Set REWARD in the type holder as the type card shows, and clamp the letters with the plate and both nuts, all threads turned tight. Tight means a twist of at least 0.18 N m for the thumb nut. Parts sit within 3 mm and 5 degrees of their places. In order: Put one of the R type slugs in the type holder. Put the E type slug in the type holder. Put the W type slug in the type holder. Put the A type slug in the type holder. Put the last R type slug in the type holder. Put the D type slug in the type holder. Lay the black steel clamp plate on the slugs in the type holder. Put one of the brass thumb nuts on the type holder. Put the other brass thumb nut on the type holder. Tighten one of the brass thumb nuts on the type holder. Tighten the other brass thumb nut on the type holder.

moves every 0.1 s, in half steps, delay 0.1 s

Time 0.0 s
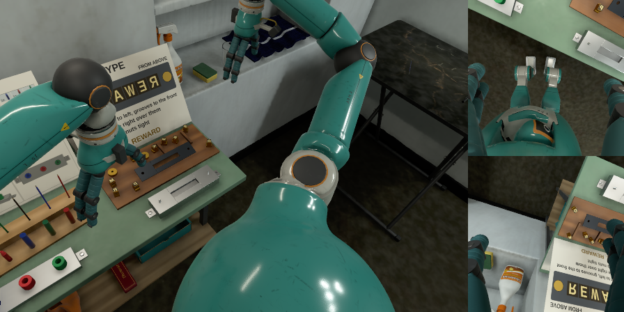C550 R518622435500600500453500412126t500425646i512574647m488574647e580597409 L457628334500600500548500588126t500575645i512426647m488426647e419586272

hold
B500498495
B500493483
B499486466
B498479451
B497475439
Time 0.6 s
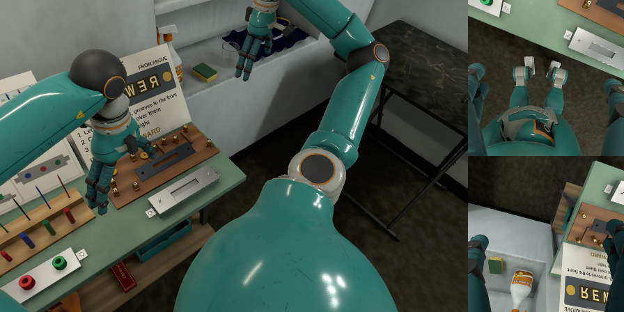C550 R531622439500600501447501415126t500425646i512574647m488574647e588597409 L463628342500600500554500584126t500575645i512426647m488426647e420586280

B497473433
B497472432
B497473436
B498477444
B499482456
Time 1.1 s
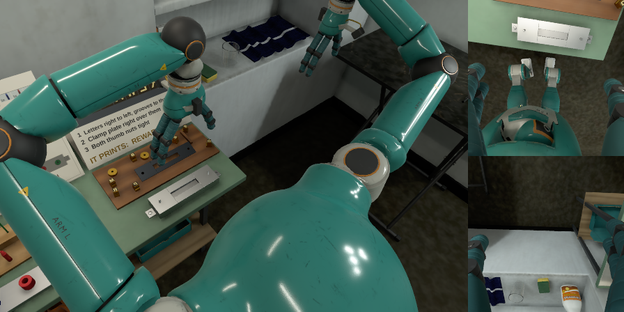C550 R579623447500600500428500430126t500425646i512574647m488574647e626597404 L489628369500600499572500569126t500575645i512426647m488426647e432586318

B499489471
B499496488
hold
hold
hold
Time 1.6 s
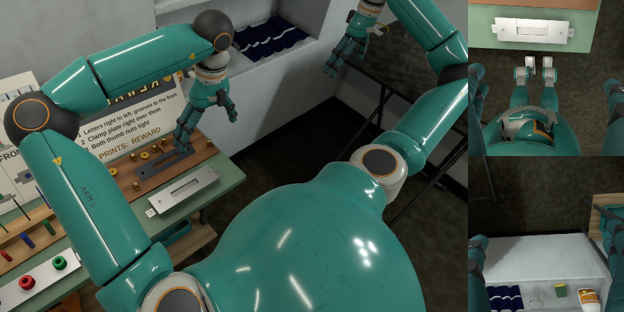C550 R592622446500600500424500435126t500425646i512574647m488574647e640597399 L498628375500600500577500564126t500575645i512426647m488426647e439586332

hold
hold
hold
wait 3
R502500499
R503500501501500502500
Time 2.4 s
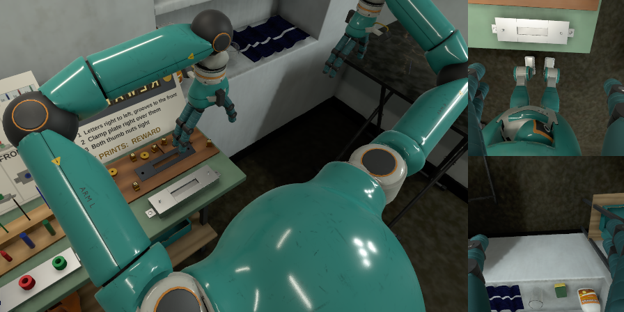C550 R592622446500600500424500435126t500425646i512574647m488574647e640597399 L498628375500600500577500564126t500575645i512426647m488426647e439586332

R504500500
R506500499501502502500e505506497
R506500499501502502500e504510500
R507500501502502504500e507510497
R510502502e507510497
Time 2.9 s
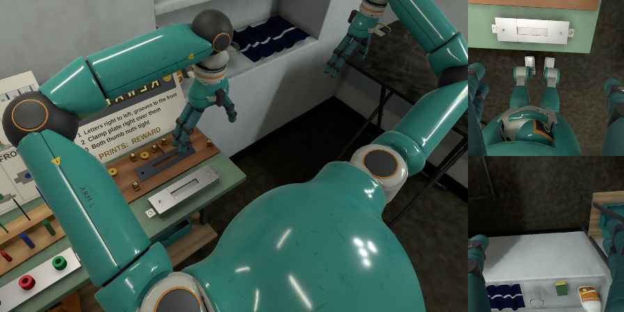C550 R594622446499600501423500436126t500425646i512574647m488574647e641598398 L498628375500600500577500564126t500575645i512426647m488426647e439586332

R510502502502502504500e507510497
R510502502503502505500e510510493
R511504499503502505500e509514496
R511504499503502505500e511518495
R510506502503502505500e511518495
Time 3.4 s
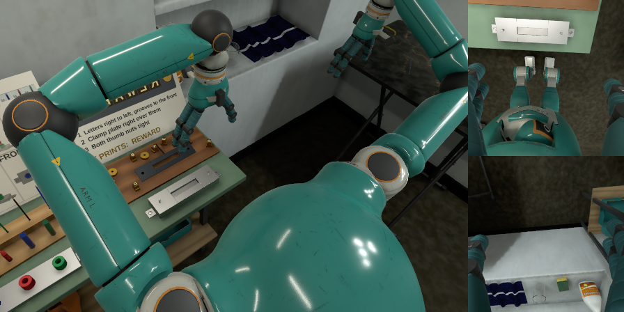C550 R596623446494600503422498437126t500425646i512574647m488574647e644602397 L498628375500600500577500564126t500575645i512426647m488426647e439586332

R511508504501502506500e508518498
R510510502501500506500e510524498
R510512502502500508500e510526498
R508514503502502508500e510530498
R506516504500502509500e507532501
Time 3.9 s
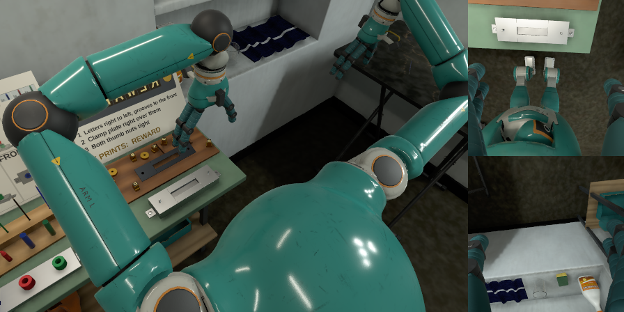C550 R599626447488599505422493438126t500425646i512574647m488574647e646607396 L498628375500600500577500564126t500575645i512426647m488426647e439586332

R503518505501500511500e507534501
R501520506501498511500e505534502
R496524506499498512500e503538505
R492524506499498512500e500544509
R487524506499496512500e495544513
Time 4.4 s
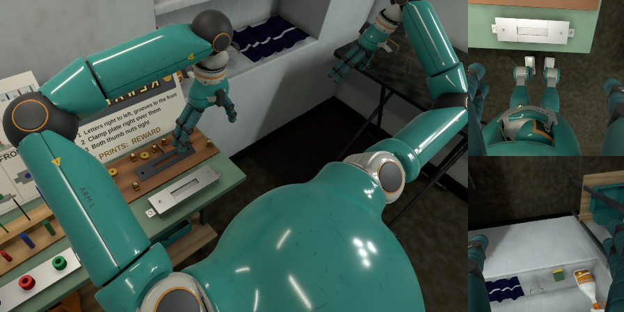C550 R598631449478597505423485438126t500425646i512574647m488574647e648617397 L498628375500600500577500564126t500575645i512426647m488426647e439586332

R483528506499494512500e494544512
R477528509500494513500e492544515
R471526509498494514500e486546518 Le499500498
R464524508498492514500e478546524
R458526509500490513500e476542525
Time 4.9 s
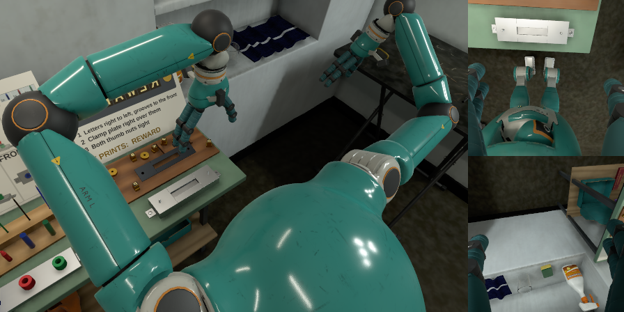C550 R592638450466594502429476434126t500425646i512574647m488574647e645628400 L498628375500600500577500564126t500575645i512426647m488426647e439585332

R451524508500488513500e473538526
R446522508499486512500e467540529
R439514507500486513500e462538531
R432512506500484513500e456536534
R426512502501482511500e454534533
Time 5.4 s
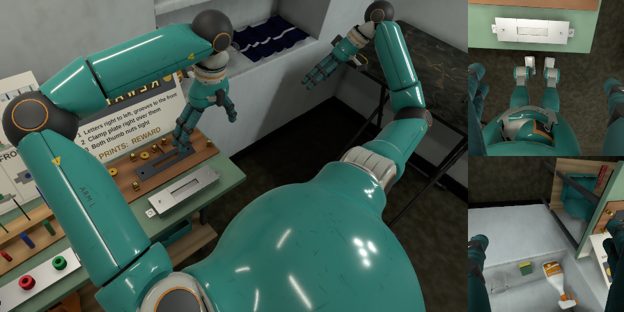C550 R577643452455589497441468426126t500425646i512574647m488574647e637639408 L498628375500600500577500564126t500575645i512426647m488426647e439585332

R422510499501482511500e448528536
R416508496500480509500e444524536
R410508492499480507500e439520536
R405508487496478506500e437516535
R401510483495478504500e432512535
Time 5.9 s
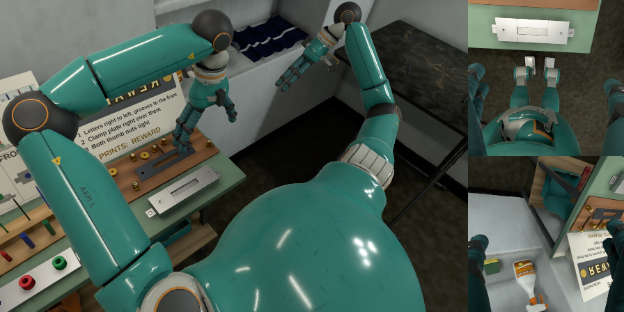C550 R555645451450586488458464417126t500425646i512574647m488574647e623646418 L498628375500600500577500564126t500575645i512426647m488426647e439585332

R400510477496476502500e430504534
R399510470497476499500
R403508464498478496500
R406506461500478496500e431490526
R411502458500478496500e432484524
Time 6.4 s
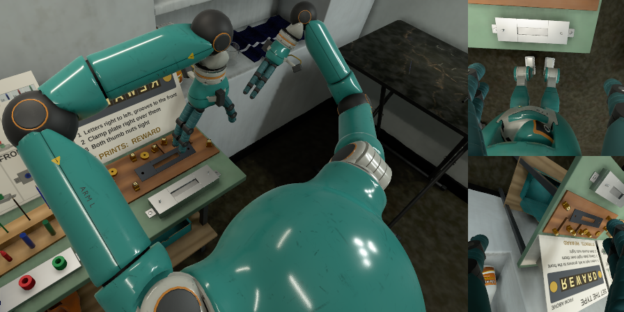C550 R528648443456586475476462411126t500425646i512574647m488574647e604646427 L498628375500600500577500564126t500575645i512426647m488426647e439585332

R417500455501478493500e434476520
R421498456504478494500e433474517
R427498455505480493500e435474513
R435498456507482492500e441468511
R441496455509482491500e444462509
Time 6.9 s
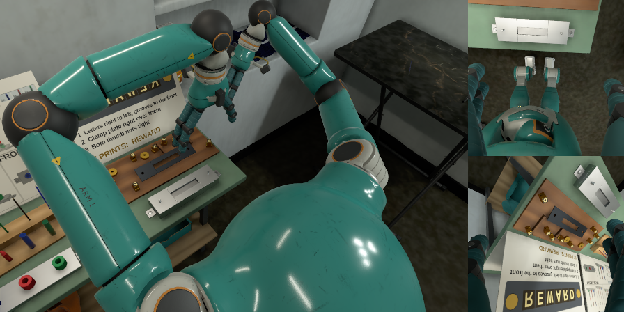C550 R507648431468590470492466406126t500425646i512574647m488574647e586640432 L498628375500600500577500564126t500575645i512426647m488426647e439585332

R446494457511482490500e445460506
R452494459511484490500e446458503
R458494463511486490500e452456501
R464496466513488490500e457460498
R467496469514490491500e461460497
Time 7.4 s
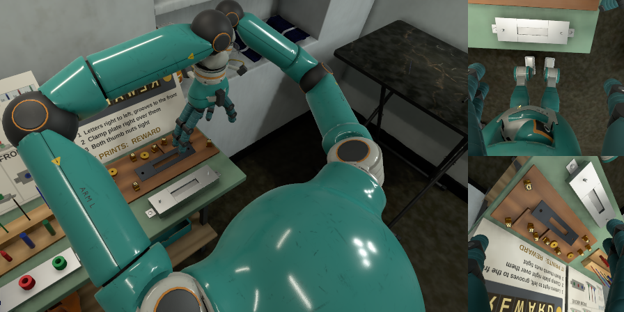C550 R494647421482595476503476403126t500425646i512574647m488574647e571630434 L498628375500600500577500564126t500575645i512426647m488426647e439586332

R471496472514490491500e464460495
R477496475514490491500e466462494
R481496478512492492500e472464493
R482498482512494492500e474466492
R484496485512494492500e476466491
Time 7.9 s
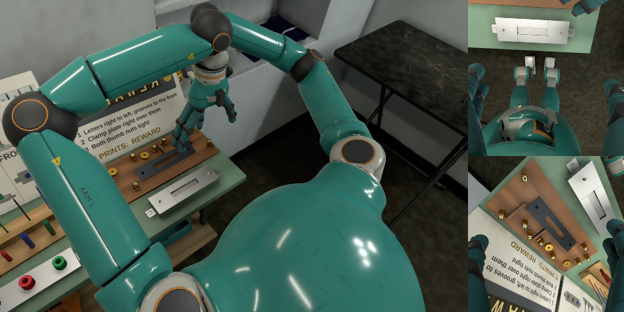C550 R488646414492599486510487401126t500425646i512574647m488574647e561619432 L498628375500600500577500564126t500575645i512426647m488426647e439586332

R488498488510496493500e476470491
R490496489511496495500e483474493
R492496493509496496500e486474493
R495496494507498497500e492476493
R496498495507498497500e490480494
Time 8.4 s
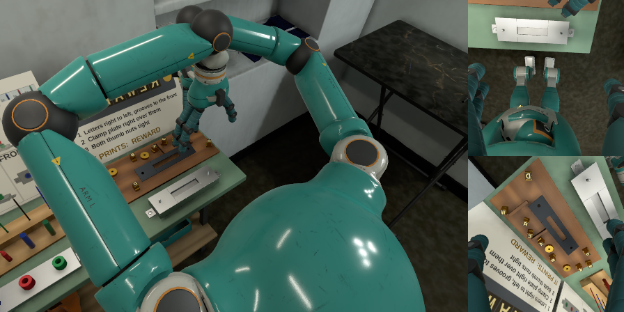C550 R485645412498600496513496401126t500425646i512574647m488574647e556611430 L498628375500600500577500564126t500575645i512426647m488426647e439585332

R496498495505498497500e491488495
R496498497504500498500e494490496
R497500499504500498500
hold
R500500500
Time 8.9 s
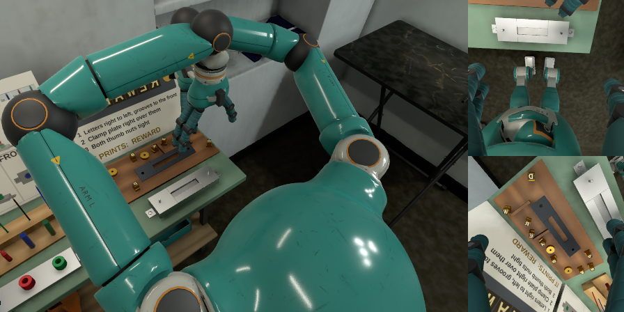C550 R484645411500600500514500401126t500425646i512574647m488574647e554607429 L498628375500600500577500564126t500575645i512426647m488426647e439585332

hold
hold
R495508504500514500500t500501500i500499500m500499500e506490499 L487496482
R491516509500530500500t500510500i500490500m500490500e505482497 L473492462
R488522512500548500500t500512500i500488500m500488500e499492498 L457488443
R487526515500562500500t500511500i500489500m500489500e496506500 L446484428
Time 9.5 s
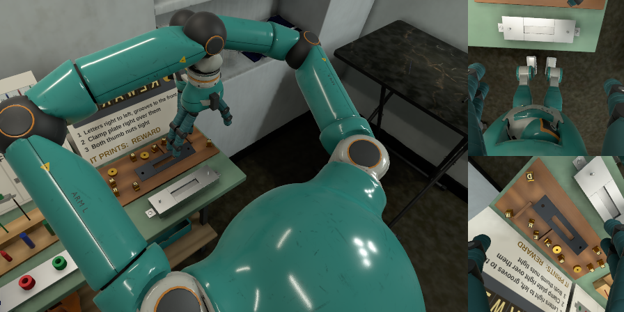C550 R483647412500600500499500400121t500430646i512568647m488568647e554606428 L494627370500600500577500564126t500575645i512426647m488426647e436585328

R485532516500574500500t500508499i500490499m500490499e496506500 L440484420
R485532516500578500500t500507500i500489500m500489500 L438482417
R485526516500580500500t500506500i500489500m500489500 L440480416
R488528517499580498500t500506500i500488500m500488500 L442484421
R487526515500582500500t500507500i500489500m500489500 L453488438
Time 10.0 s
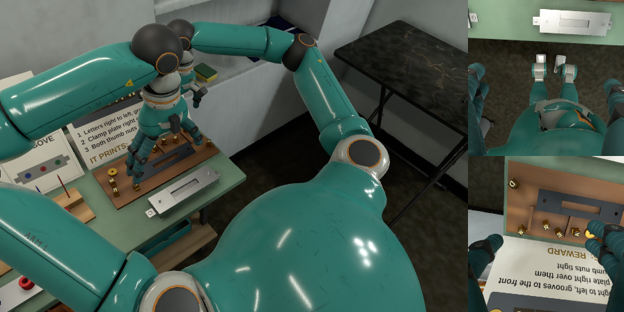C550 R479655417500600500435500424091t500443646i512551647m488551647e553607428 L478622348500600500577500564126t500575645i512426647m488426647e421586308

R488528512500582500500t500508500i500489500m500489500 L465490455
R491528513500580500500t500508500i500488500m500488500e496504497 L482494476
R491528513500580500500t500508500i500488500m500488500e496504500
R491528513502582499500t500509500i500488500m500488500e493506499
R490530511500580500500t500509500i500488500m500488500e493508499
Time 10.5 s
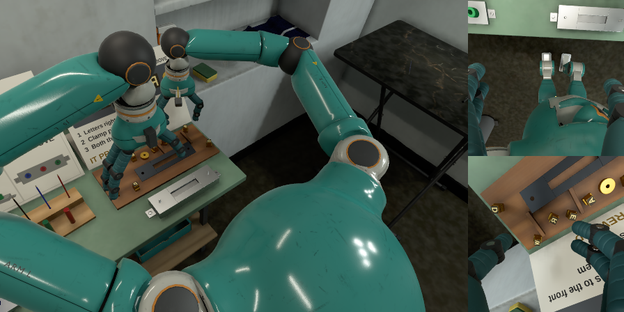C550 R476662420500600500401500490064t500454646i512535647m488535647e551609428 L471620340500600500577500564126t500575645i512426647m488426647e417587296

R491534509500580500500t500510500i500488500m500488500
R493534508500580500500t500512500i500488500m500488500
R496538506500576500500t500512500i500494500m500494500
R496538506500568500500t500512500i500495500m500495500
R497536504500548500500t500513500
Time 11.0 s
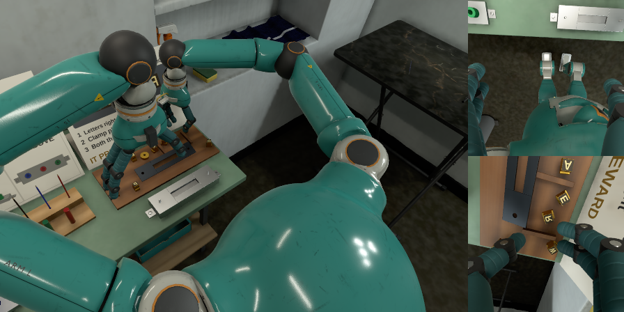C550 R475672422500600500419500558033t500470646i512520647m488520647e549613428 L471620340500600500577500564126t500575645i512426647m488426647e417587296

R498530501500528500500t500505498i500494498m500494498
R500518500t500503500i500499500m500499500
Rt500504499i500497499m500497499
Rt500510497i500494498m500494498
Rt500501500i500501500m500501500
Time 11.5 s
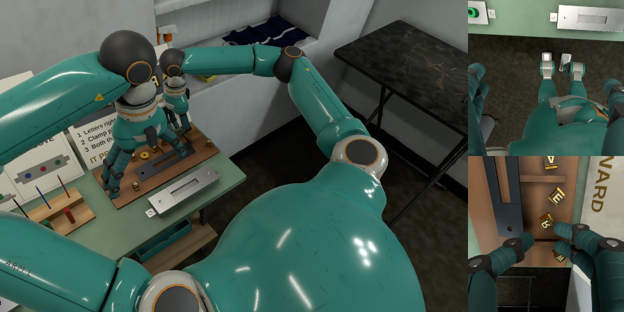C550 R474677423500600500431500572019t500480645i512516646m488516646e549616428 L471620340500600500577500564126t500575645i512426647m488426647e417587296

R500502500t500500501
R499508498500502500500
R498516496
R499520498
R500522500
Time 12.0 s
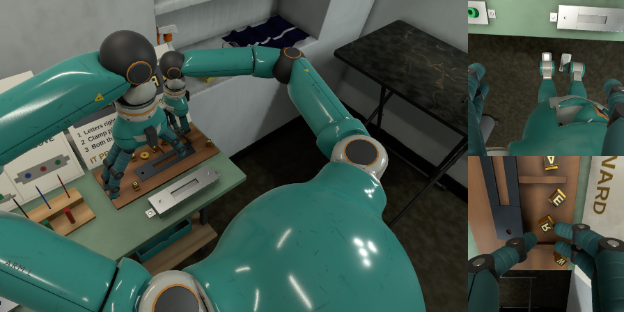C550 R474679422500600500431500573019t500481646i512517646m488517646e548617428 L471620340500600500577500564126t500575645i512426647m488426647e417587296

R500522500
R500518500
R500512500
R500508500
hold
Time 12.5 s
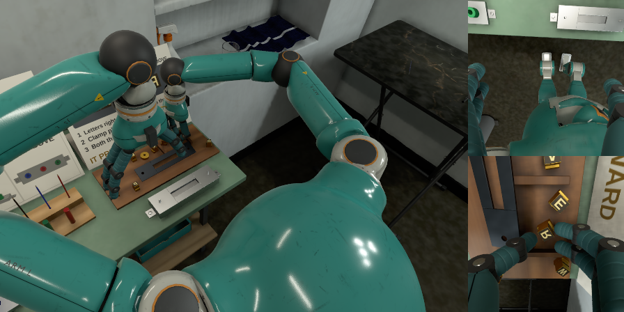C550 R474684422500600500431500572019t500481646i512517646m488517646e548620428 L471620340500600500577500564126t500575645i512426647m488426647e417587296

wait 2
Rt500505500i500496500m500496500
hold
Rt500505500
Rt500505500i500496500m500496500
Rt500505500i500496500m500496500
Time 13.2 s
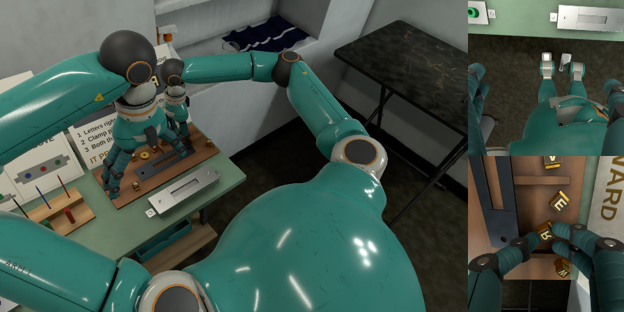C550 R474684422500600500431500572011t500486646i512514646m488514646e548620428 L471620340500600500577500564126t500575645i512426647m488426647e417587296

Rt500505500i500496500m500496500
Rt500500499i500501500m500496500
Rt500499499m500496500
Rm500496500
Rm500496500
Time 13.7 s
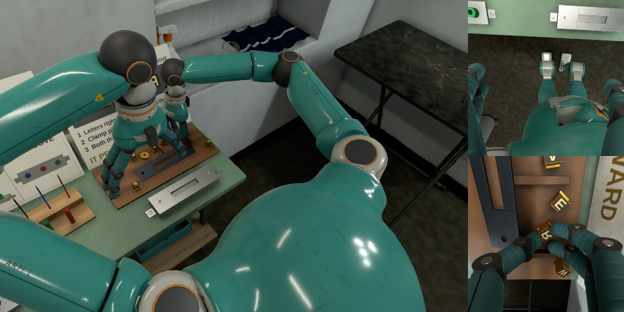C550 R474684422500600500431500572007t500488646i512514647m488509646e548620428 L471620340500600500577500564126t500575645i512426647m488426647e417587296

Rt500503499i500497499m500500499
Rt500505498i500496499m500499499
R499488498500496500500
R501464497501486502500i500496499
R505448487502462504500
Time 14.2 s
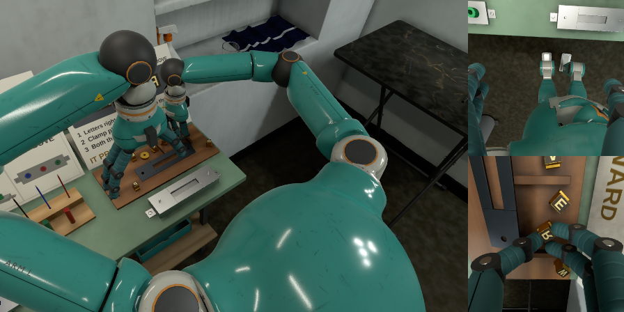C550 R474683422500600500430500572004t500489645i512514647m488506646e548620428 L471620340500600500577500564126t500575645i512426647m488426647e417587296

R512446465501428506500
R517460448501404506500
R520478440499396507500e523492507
R520492440496394506500e516500506
R519498442495392507500e511506504 Le501498497
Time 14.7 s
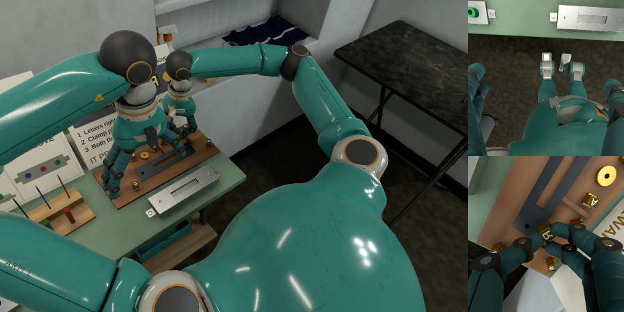C550 R477672412495600499401495513003t500489645i512514647m488506645e553615430 L471620340500600500577500564126t500575645i512426647m488426647e417587296

R517500443494392505500e505508502
R517498443493392503500
R517502443492392502500
R518502440490392502500 L500502500
R518502436491392500500
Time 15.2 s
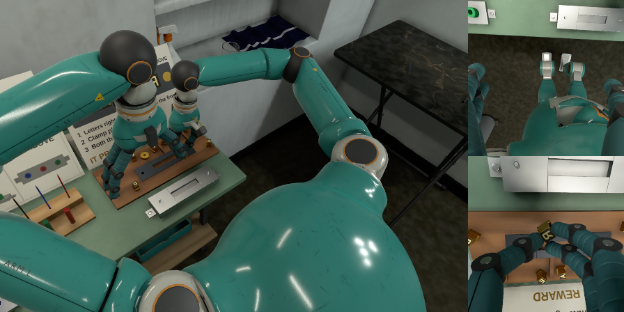C550 R482672396498599488436490424003t500489645i512514647m488506645e553618430 L471620340500600500577500564126t500575645i512426647m488426647e417587296

R519506433492394497500e464512489
R516516441495412498500e465510488
R512528459495438498500e470516488
R507526477497464499500
R503516492
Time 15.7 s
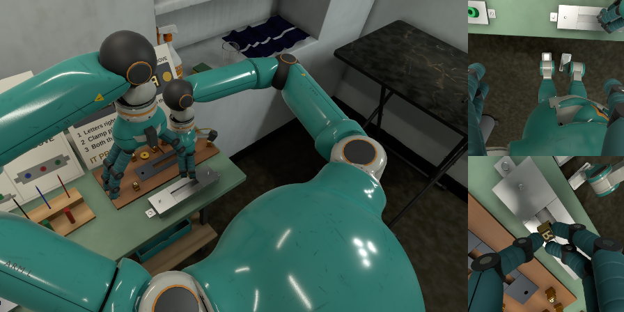C550 R487675381511598485514484402003t500489645i512514647m488506645e545622427 L472620340500600500577500564126t500575645i512426647m488426647e417587296

hold
R500500500t500502500i500495498
hold
R501502502498500496500
R503504505496500495500
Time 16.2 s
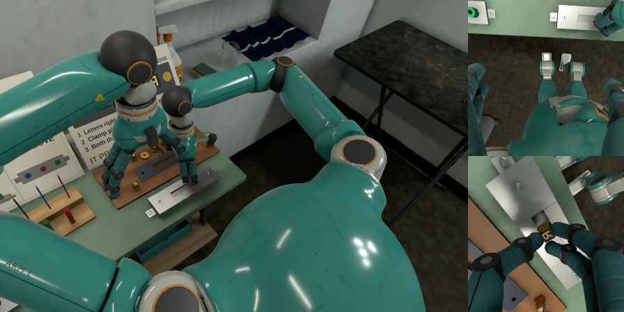C550 R487677380512598486520483403004t500489645i512513647m488506645e544623427 L472620340500600500577500564126t500575645i512426647m488426647e417587296

R505508506495502494500
R506508508494502492500
R503508507496502491500
R502506504497502495500
R501504502
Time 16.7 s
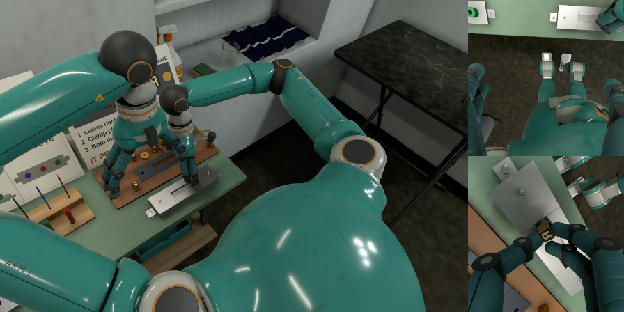C550 R489679381518597481518478404004t500489645i512513646m488506645e544625427 L472620340500600500577500564126t500575645i512426647m488426647e417587296

R501504502
R500504500
R500504500
R498502501501500502500
R498500501504500505500
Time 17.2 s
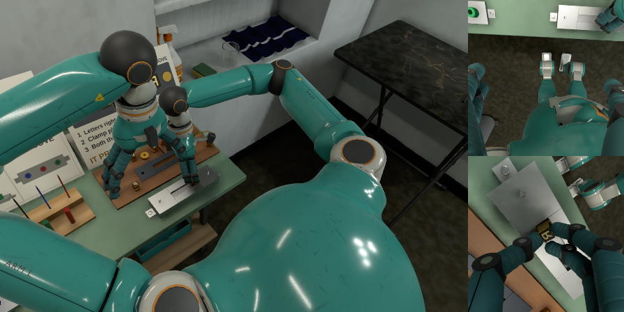C550 R489680382519596481517477404004t500489645i512513646m488506645e544626427 L472620340500600500577500564126t500575645i512426647m488426647e417587296

R499498498509500509500
R503500496515500513500
R505500496518500514500
R505502496515500513500
R505504497511500510500
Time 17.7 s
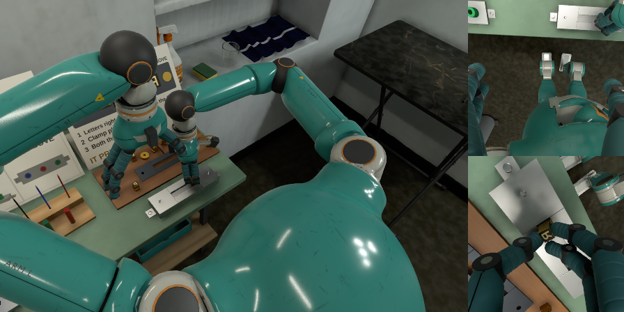C550 R489681381510599490519489402004t500489645i512513646m488506645e546624428 L472620340500600500577500564126t500575645i512426647m488426647e417587296

R506504499507500505500
R505504502
R503504501t500504499
R500504500500500500500
hold
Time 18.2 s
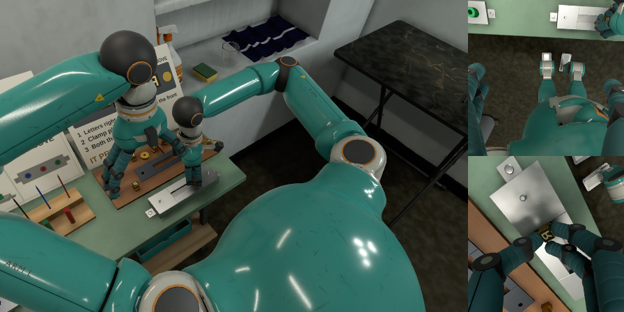C550 R490682381505600496519495402003t500489645i512513646m488506645e547624428 L472620340500600500577500564126t500575645i512426647m488426647e417587296

hold
Rt500502499i500496499
Rt500501500i500498500
Rt500499500i500501500m500501500
Rt500498500i500502500m500502500
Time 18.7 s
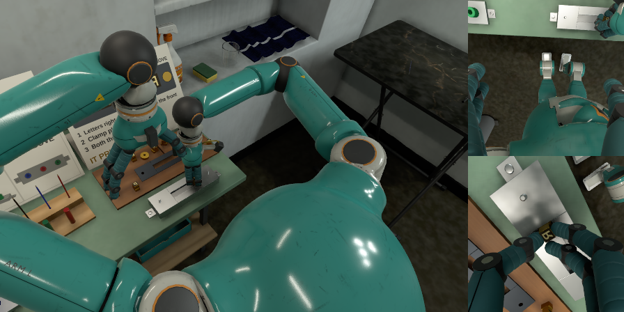C550 R490682381505600496519495402003t500489645i512514647m488506645e547624428 L472620340500600500577500564126t500575645i512426647m488426647e417587296

Rt500496500i500503499m500504500
Rt500495500i500504499m500505500
Rt500492501i500505500m500509501
Rt500491501i500502500m500508501
Rt500491501i500499500
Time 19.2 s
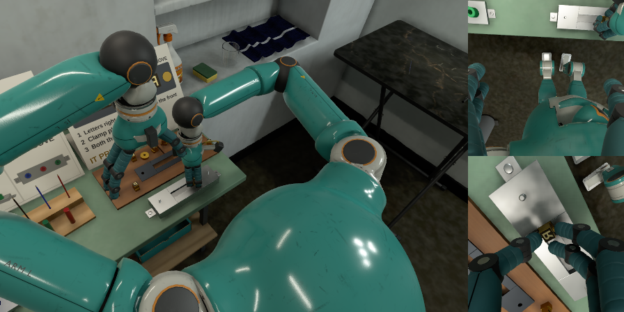C550 R490682381505600496519495402011t500486645i512518646m488511646e547624428 L472620340500600500577500564126t500575645i512426647m488426647e417587296

R501502502t500492501
R501500502m500502500
R498480505500506500500
R494458510500518500500t500497501
R480460532501550502500t500502500e507468501
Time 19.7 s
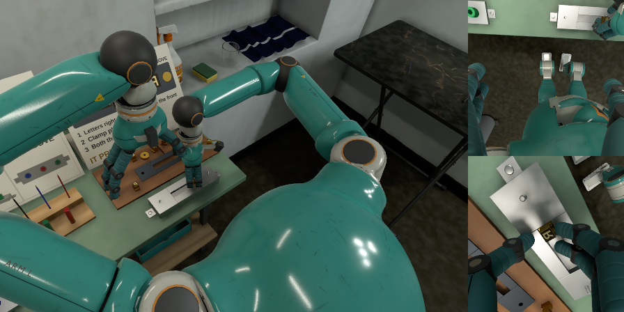C550 R490680382505600496517495402023t500478645i512517646m488517646e547623428 L472620340500600500577500564126t500575645i512426647m488426647e417587296

R463476557503584501500t500504500
R457490567503604501500
R459498564503610501500
R462500560504612498500
R463502557504612498500e491490495
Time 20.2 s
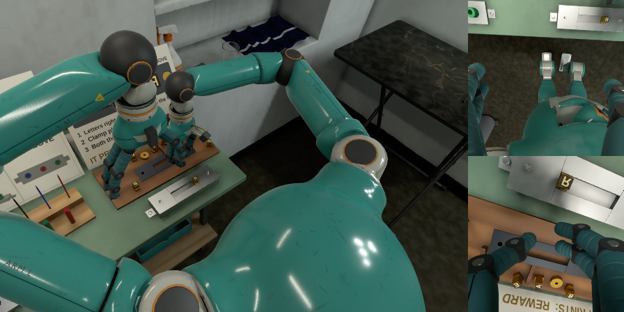C550 R481674395501600496445497416020t500481646i512517646m488518646e549619428 L472620340500600500577500564126t500575645i512426647m488426647e417587296

R461502558504614500500
R460500561504614500500
R461504563503610496500
R459508564503604496500
R467520551502582499500e472502489
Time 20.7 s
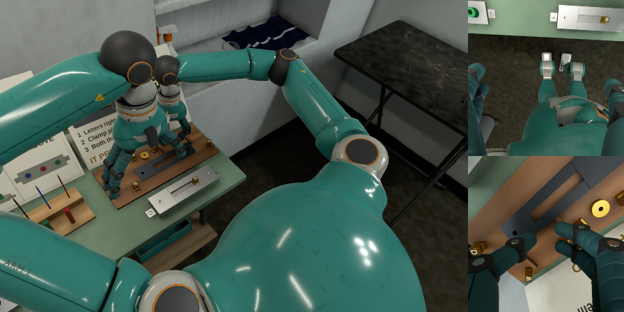C550 R471674411500600499400500505019t500481646i512517646m488518646e544618426 L472620340500600500577500564126t500575645i512426647m488426647e417586296

R478530533502554499500
R488522517503526501500
R496508506
hold
R500500500500500500500
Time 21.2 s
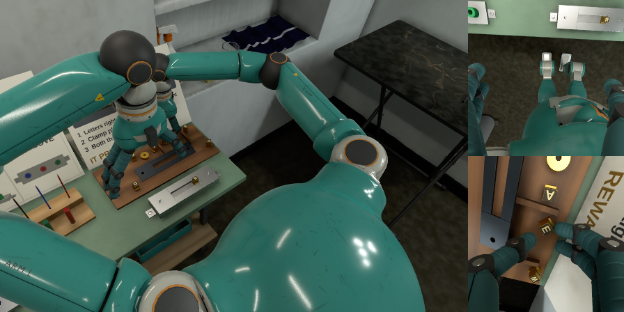C550 R465679420500600500412500548019t500481646i512517646m488518646e540619425 L472620340500600500577500564126t500575645i512426647m488426647e417587296

hold
hold
R502510499500504500500
R503520501500506500500
R502524504
